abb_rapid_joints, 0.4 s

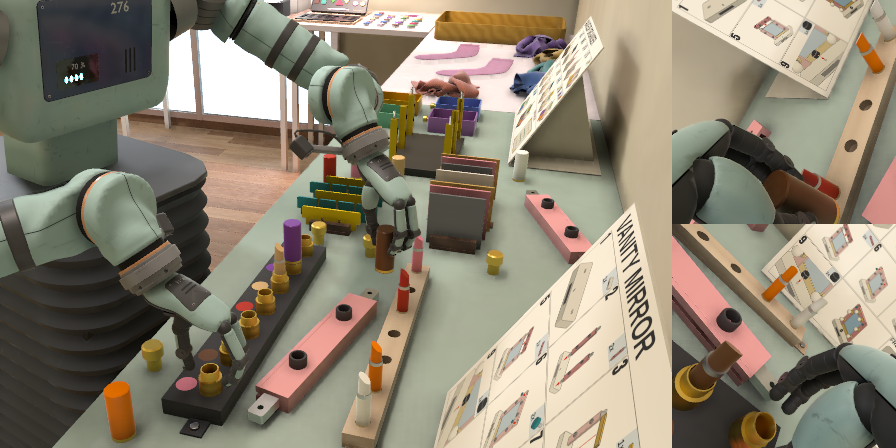R joints 34 54 -42 123 54 -87 79, 460 -190 55, 0 0 -100, 98 18 0, 39, tips 12 13 105, 21 64 105, 5 64 106. L joints 53 37 -45 110 61 -101 84, 523 87 108, 1 0 -100, -98 20 -1, 19, tips 13 -22 104, 20 -55 105, 5 -53 105. Torso joints 221. Base. Camera 889 -613 513, -48 76 -43, 84 54 1
T_ROB_R: MoveAbsJ [34.3,54.3,-41.7,123.0,53.5,-87.2,78.8], vmax, fine, tool0;
T_ROB_R: g_MoveTo 38.8;
T_ROB_R: Set_thumb [12.2,12.8,104.8];
T_ROB_R: Set_index [20.7,64.3,105.3];
T_ROB_R: Set_middle [5.2,64.2,105.7];
T_ROB_L: MoveAbsJ [53.2,37.4,-45.5,109.6,61.0,-101.0,84.1], vmax, fine, tool0;
T_ROB_L: g_MoveTo 19.0;
T_ROB_L: Set_thumb [12.8,-22.3,104.2];
T_ROB_L: Set_index [19.9,-54.7,105.4];
T_ROB_L: Set_middle [4.9,-53.0,105.1];
Set_torso [221.5];
Set_base [0.0,0.0,0.0];

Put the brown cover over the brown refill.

T_ROB_R: MoveAbsJ [41.9,59.1,-36.7,116.6,66.3,-85.5,71.1], vmax, fine, tool0;
T_ROB_R: g_MoveTo 39.7;
T_ROB_R: Set_thumb [13.0,12.9,104.8];
T_ROB_R: Set_index [19.7,65.3,105.3];
T_ROB_R: Set_middle [5.1,65.2,105.6];
T_ROB_L: MoveAbsJ [59.4,25.1,-51.3,111.8,65.1,-118.6,102.3], vmax, fine, tool0;
T_ROB_L: g_MoveTo 4.4;
T_ROB_L: Set_thumb [13.6,-33.6,102.0];
T_ROB_L: Set_index [18.9,-48.5,103.7];
T_ROB_L: Set_middle [4.8,-48.0,103.2];
Set_base [0.0,0.2,0.0];
